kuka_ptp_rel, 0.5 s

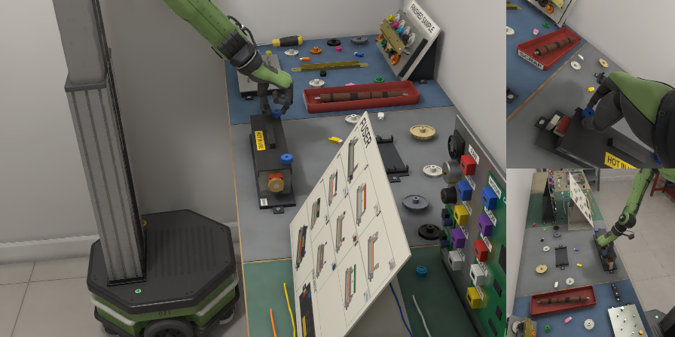R joints -53 98 120 -32 101, 375 -381 99, 0 0 -100, 100 -5 0, 11, tips 14 27 125, 17 61 125, 7 44 70, -10 42 61. Torso joints 816. Base. Camera 175 -1815 843, 8 84 -53, 99 -13 -6

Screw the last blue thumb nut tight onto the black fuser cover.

PTP_REL {A1 -0.03, A2 0.06, A3 -0.10, A4 0.13, A5 0.07}
GRIP(15.3)
SET_thumb({thumb_x -12.9, thumb_y -15.8, thumb_z 3.6})
SET_index({index_x 6.2, index_y 15.8, index_z 4.1})
